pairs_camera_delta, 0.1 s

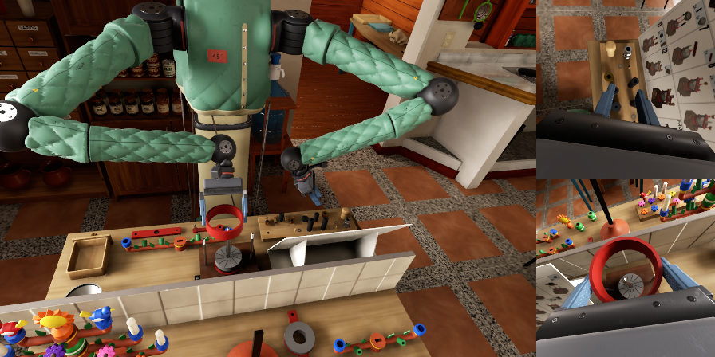R -126 120 899, 5 100 -7, -98 4 -18, 106. L 192 77 1190, 50 70 51, -12 64 -76, 36. Base. Camera 975, 9 -76 -65

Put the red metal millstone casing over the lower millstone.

R: position x=+10 y=+0 z=+6 rotation rx=+0.3 ry=-1.6 rz=-1.3 grip=-9 | L: position x=+13 y=+19 z=+34 rotation rx=+0.2 ry=-2.1 rz=-1.6 | base forward=+0 left=+0 turn_left=+0.0
